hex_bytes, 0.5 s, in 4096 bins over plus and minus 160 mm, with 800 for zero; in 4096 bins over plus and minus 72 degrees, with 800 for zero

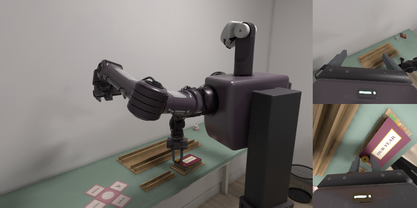R 98 599 1093, 0 100 0, 99 0 -17, 32. L -220 227 1030, -1 56 83, 99 -8 7, 110. Base. Camera 648, -1 25 97, 100 3 0

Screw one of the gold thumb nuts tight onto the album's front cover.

8068048058027FF15AB63800800800800800800000800800800
